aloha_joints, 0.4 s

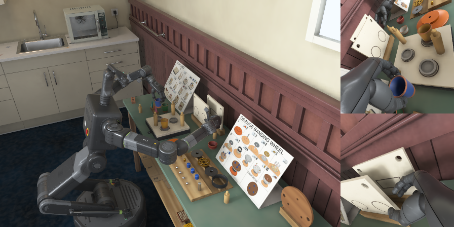R joints 97 50 -78 73 -48 36 -159, 706 -185 122, 0 91 -42, 100 0 -1, 31, tips 15 24 124, 24 70 125, 6 70 125, -10 40 66, -21 39 59. L joints 99 53 -55 116 94 -82 8, 481 153 148, -1 1 -100, -58 82 1, 40, tips 15 -20 124, 24 -75 125, 6 -75 125, -10 -42 58, -21 -41 53. Torso joints 114. Base. Camera -83 -1591 1120, 30 81 -51, 93 -37 -4
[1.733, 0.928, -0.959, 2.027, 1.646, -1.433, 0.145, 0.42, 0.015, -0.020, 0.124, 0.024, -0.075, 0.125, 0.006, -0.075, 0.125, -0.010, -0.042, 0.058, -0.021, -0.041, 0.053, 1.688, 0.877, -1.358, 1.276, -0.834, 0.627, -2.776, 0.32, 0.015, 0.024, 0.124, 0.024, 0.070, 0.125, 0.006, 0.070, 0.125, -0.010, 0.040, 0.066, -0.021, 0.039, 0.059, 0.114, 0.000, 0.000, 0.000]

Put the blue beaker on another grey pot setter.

[1.746, 0.753, -1.026, 2.154, 1.502, -1.423, 0.427, 0.27, 0.015, -0.025, 0.123, 0.024, -0.072, 0.125, 0.006, -0.072, 0.125, -0.010, -0.042, 0.057, -0.022, -0.041, 0.053, 1.688, 0.877, -1.359, 1.277, -0.834, 0.627, -2.775, 0.33, 0.015, 0.025, 0.124, 0.024, 0.070, 0.126, 0.006, 0.070, 0.125, -0.010, 0.040, 0.065, -0.021, 0.039, 0.059, 0.114, 0.000, 0.000, 0.000]
